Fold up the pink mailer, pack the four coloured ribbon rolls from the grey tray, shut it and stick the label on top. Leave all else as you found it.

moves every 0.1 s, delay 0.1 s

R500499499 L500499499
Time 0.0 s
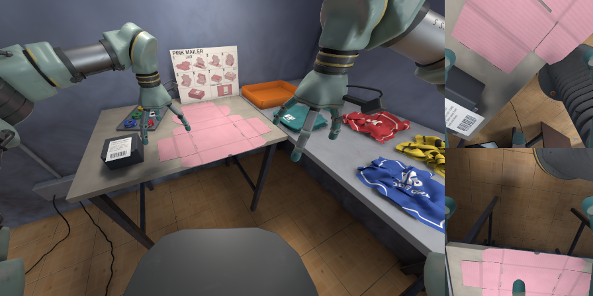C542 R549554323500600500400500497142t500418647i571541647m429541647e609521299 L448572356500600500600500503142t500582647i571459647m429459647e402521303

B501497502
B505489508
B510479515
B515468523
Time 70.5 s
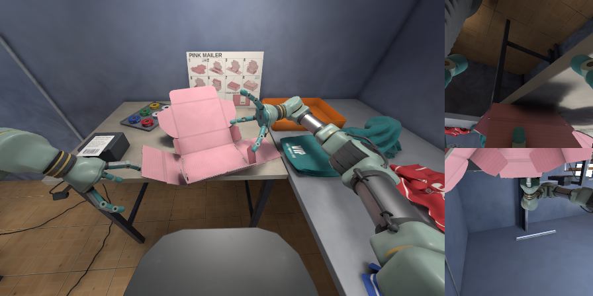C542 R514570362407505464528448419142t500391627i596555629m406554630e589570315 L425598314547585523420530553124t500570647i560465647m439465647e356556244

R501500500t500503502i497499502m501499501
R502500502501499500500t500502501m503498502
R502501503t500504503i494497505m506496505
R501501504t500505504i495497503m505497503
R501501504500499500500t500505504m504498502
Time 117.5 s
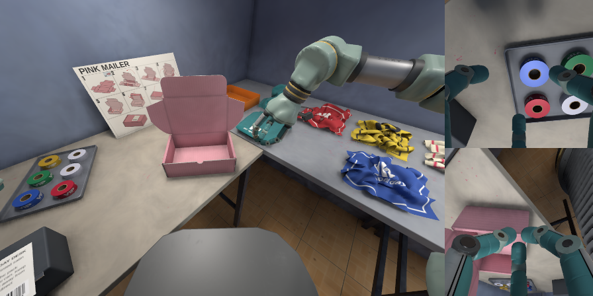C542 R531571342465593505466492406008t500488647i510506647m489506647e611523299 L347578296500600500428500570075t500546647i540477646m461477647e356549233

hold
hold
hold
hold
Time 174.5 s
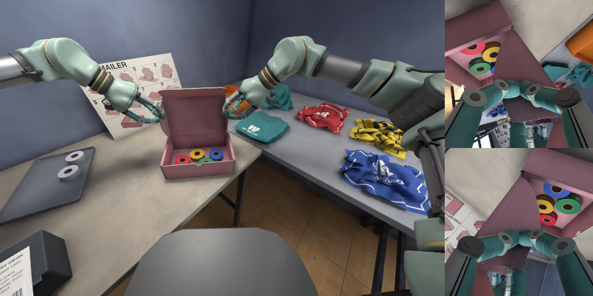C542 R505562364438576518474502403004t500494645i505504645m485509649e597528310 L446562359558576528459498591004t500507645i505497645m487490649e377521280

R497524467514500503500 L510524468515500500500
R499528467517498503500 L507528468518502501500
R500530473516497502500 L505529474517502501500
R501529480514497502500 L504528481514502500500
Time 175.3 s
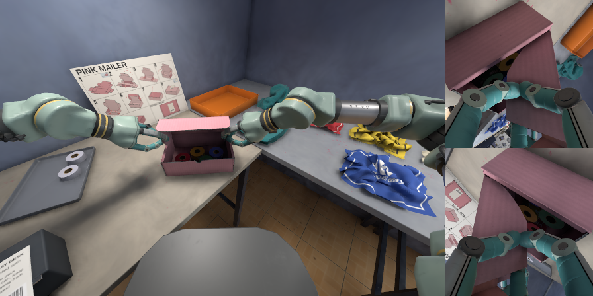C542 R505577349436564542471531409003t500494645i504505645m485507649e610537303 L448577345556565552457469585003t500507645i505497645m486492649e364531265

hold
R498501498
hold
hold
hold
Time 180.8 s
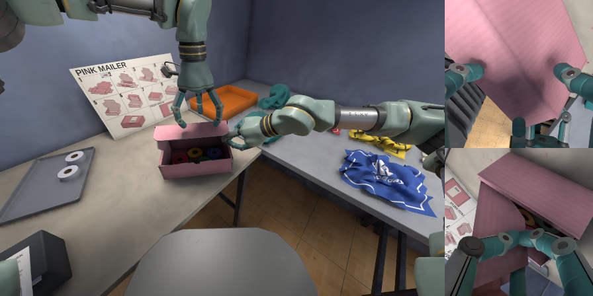C542 R505579349435564542473531409003t500494645i505503645m486506649e610538303 L483554343500600497490503599087t500551647i545474647m455474647e432491296

R500497500502495499500t500493501i505503501m503500497 L495514494500496500500
R499497499502495499500i506504502m502501498 L495513494500496500500
R499497499502494499500t500489502i511507502m498503498e501497499 L497508496
R500497497502494499500t500491501i510507501m498503498
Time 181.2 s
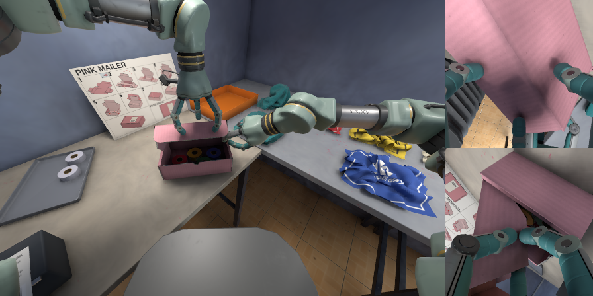C542 R505578349433564538480534408013t500486646i512507646m486508647e611537302 L482559342500600497485503599087t500551647i545474647m455474647e429493297

R503501490502496499500t500492500i506504500
R507506481502497499500t500499500i501501500
R516505479i499499500m499500500
R524500484501499499500t500501500i501500500m498500500
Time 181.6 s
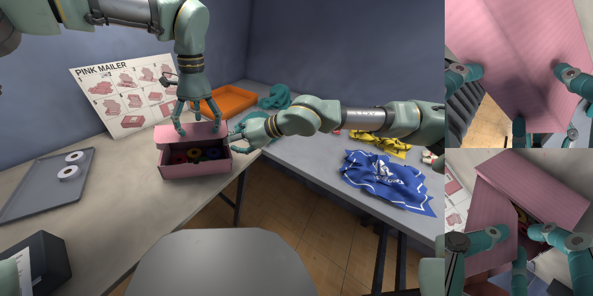C542 R508580344432564537484536408022t500480647i517510646m484510646e614538300 L482559342500600497485503599087t500551647i545474647m455474647e429493297

R530495501499499498500t500499500i501500500
R531492519496498496500t500497500i503502500m497502501 Lm500499500
R523493540493497494500 L499500499
R512497554490496493500t500496500i503502500m496502500 Lm500499500
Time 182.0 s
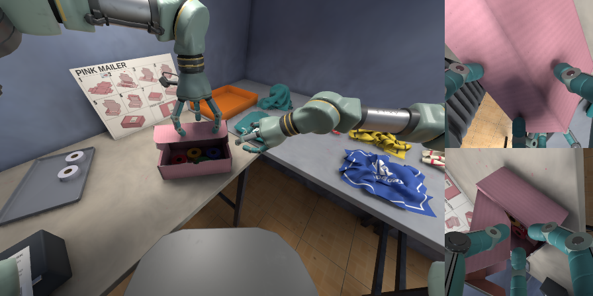C542 R519578350435568533487533407027t500478647i519511646m481511647e619536295 L481559342500600497485503599087t500551647i545474647m455474647e428493297

R503500561489496492500 Lm500500499
R498502562489496492500t500497500i503502500m497502500
R491504557491495491500t500498500
R482506551493493491500
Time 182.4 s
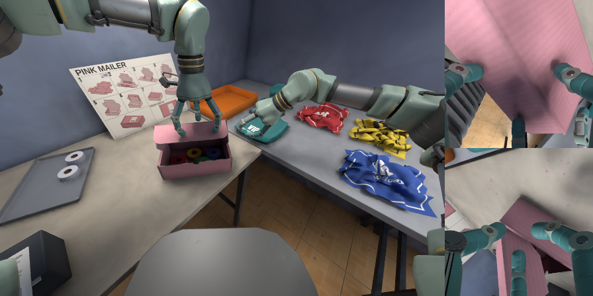C542 R519579372440578519496520402035t500475647i522513646m478513647e602535308 L481559342500600496485503599087t500551647i544474647m455474646e429493297

R469510541496491492500 Lm500500501
R457514533499491493500
R448517523500491493500 Li501500500
R443516516501493494500
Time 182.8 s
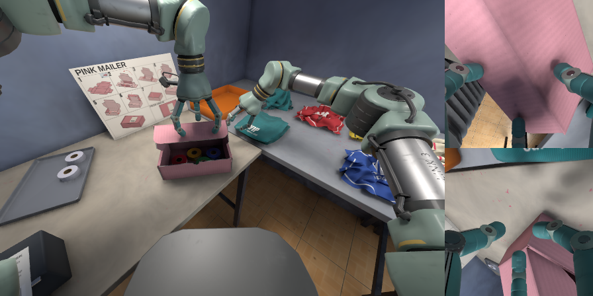C542 R506585385446584508509516402036t500474647i522513646m478513647e575536320 L482559341500600497485503599087t500551647i545474647m455474647e429493296

R441515507500495495500
R441514500500498496500 L500501498m500501500
R447511493 L500509495501500500500
R457509490500501498500 L501519493
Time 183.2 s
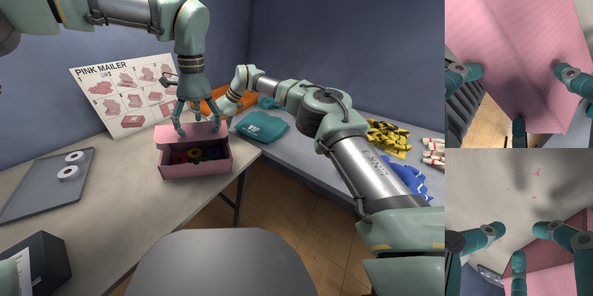C542 R484591386451587505515514402036t500474647i522513646m478513647e551539323 L482560341500600497485503599087t500551647i545474647m455474647e429493297

R473506488 L500526494504500501500
R485503486 L501529498507500501500
L500529502510500502500i500501500
R500498494 L500528505511500502500
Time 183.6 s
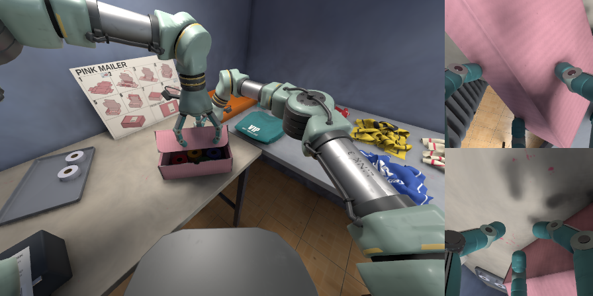C542 R476593382452587505514514402036t500474647i522513646m478513647e548540323 L482570340499600504485496599090t500553647i546472647m455473647e426495298

R501499498 L500525504511500502500t500496500i496504500m504504500
L500522501511500501500t500494499i492506499m507506499
L500519498510500501500
L500517495510500501500
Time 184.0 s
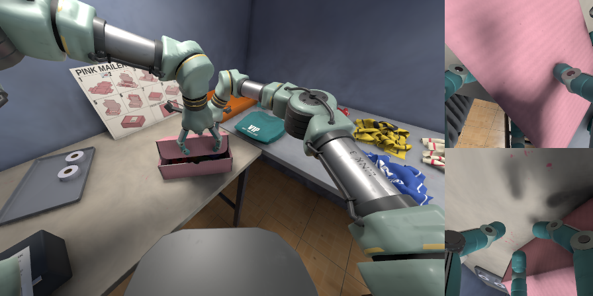C542 R476593382452587506514514402036t500474647i523513646m478513647e548540323 L482577342497599517485483597084t500550646i543473646m457474646e425496299

L500516494508500502500i496505500m504504500e506498500
L501514494507500501500
L500510496t500499501i499503500m501503500
Lt500499501i501502500m499501500
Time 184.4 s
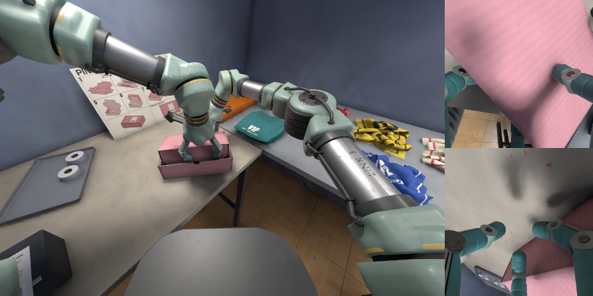C542 R476593382452587505515514402036t500474647i523513646m478513647e548540323 L482583340496596529486471595081t500550646i540474646m460475646e427495298

Lt500500501i502501500m498501500
Li503501500m497501500
Lm497501500
Lt500500501i503502500
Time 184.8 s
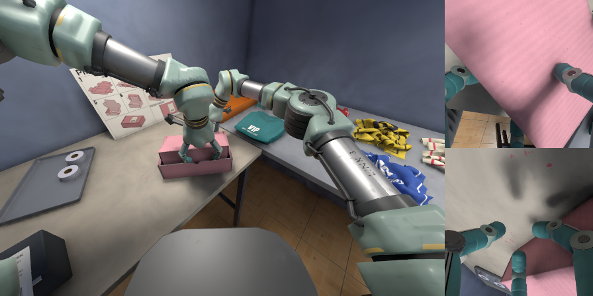C542 R477593382452587505515514402036t500474647i523513646m478513647e548540323 L482583340496596529486471595084t500551646i542473646m458473646e427495298

Lm497501500
hold
Li502502500
hold
Ri500502501 L500500499
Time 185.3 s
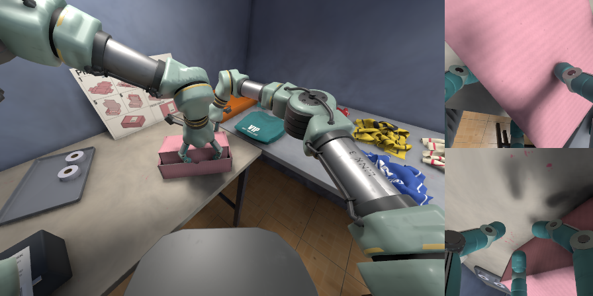C542 R477593382452587505515514402036t500474647i523512646m478513647e548540323 L482583339496596528486471595087t500552647i543472646m457472646e427495298

L499500494496500500500
L499501490492501499500i502502500
L498503489487501498500t500496499i499503500m501503500
R504495500 L498505490484501498500t500491499i494505500m506505500
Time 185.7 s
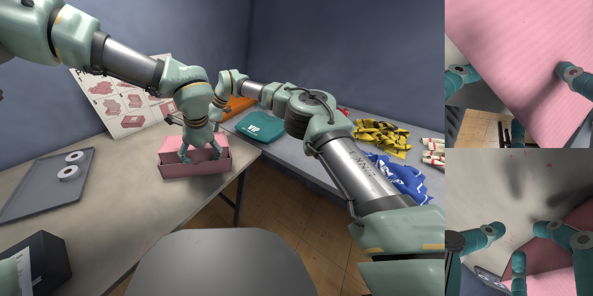C542 R476593382452587505515514402036t500474647i523514647m478513647e548540323 L482583337497597523486476596089t500555647i544474646m456474646e425496298

R513485505i500499499 L499507494483501498500t500491499i492505500m508505500
R524476508500501500500t500501500i499498499 L500509497483500498500t500490499i492505499m508505499
R533470506499502500500 L501510498485500498500t500489499i494505499m507504499
R539469500497503499500t500502499i498499499m502499499 L501510498487500499500t500495500i499502500m500501500
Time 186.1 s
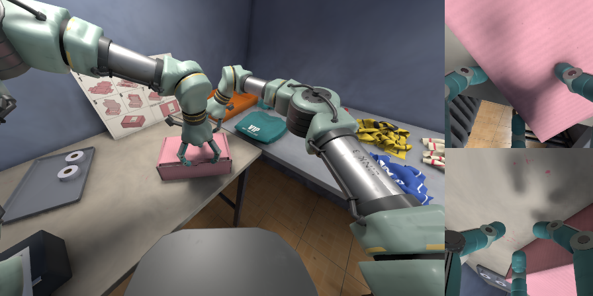C542 R482587384452587506514514402035t500475647i522513647m478513647e552536322 L481585335499600504486496599076t500550646i538477646m463478646e424501302

R544467493496505499500t500505498i493496497m507496497 L501509498t500499501i502499501m497499501
R546469488495507499500t500501500i499500500m501499500 L500505499t500501501i503497501m495497501
R544472484495510499500t500503499i497498499m503498499e542476490 L500496498t500502501m494497501
R538478483495512498500t500499501i502501502m498501502 L498487498i504497501m495497501
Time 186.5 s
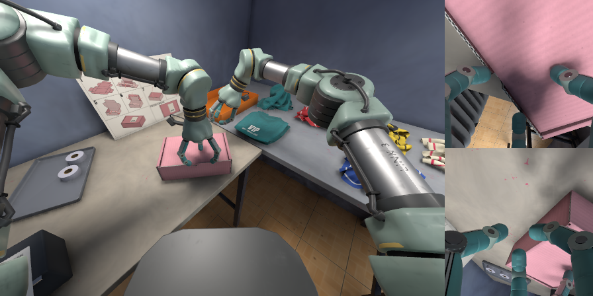C542 R498576383453588505507509401028t500477646i519511645m481511645e566528320 L481586335500600497487503599074t500547646i539478646m462479646e424503303

R529485483496515498500i500500501m500500501 L494480498500501500500t500502500m497498500
R522491482496517499500t500503499i495497498m505497498 L489478496502503500500t500499500i501500500m500499500
R518494481496519499500t500504500i496498500m504498500 L482482494504506500500
R517495481497520500500m503498501 L476486493506507500500t500499500
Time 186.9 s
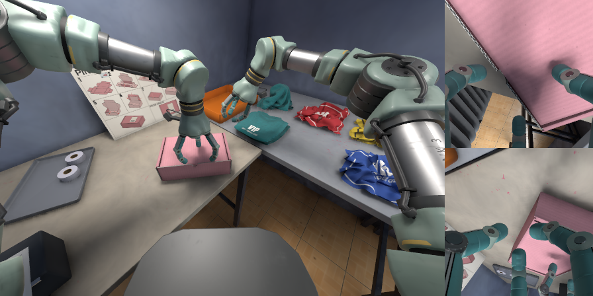C542 R509571376456589509487504401024t500479646i517510645m483510645e580521314 L479580334500600498489502599080t500549646i542476647m458476646e420499299

R516496482497520500500t500502501i499499501m502499501 L471489494507508501500t500496500i494503500m506504500
R517496483497520500500t500503501i497498501m503498501 L469491493508509502500t500498500i498501500m501501500
R517496483497520500500t500504500i497498500m503498500 L469491494508509502500t500495500i496502500m504503500
R517496483497520501500t500505500i496498500m504498500 L469492493508509502500t500495500i496502500m504503500
